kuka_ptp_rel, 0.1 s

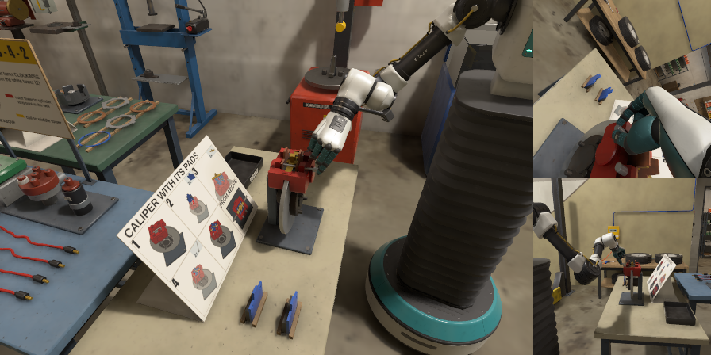R joints 6 38 113 22 -70 -2, 494 -416 1019, 20 -31 -93, 97 19 14, 0, tips 15 36 124, 16 58 125, 6 44 67, -10 40 59, -21 40 53. Torso joints 432. Base. Camera 1124 -196 1490, -68 -42 -60, -50 87 -4

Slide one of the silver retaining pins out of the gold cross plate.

PTP_REL {A1 0.11, A2 -2.35, A3 1.00, A4 -1.86, A5 -1.37, A6 -0.74}
GRIP(0.6)
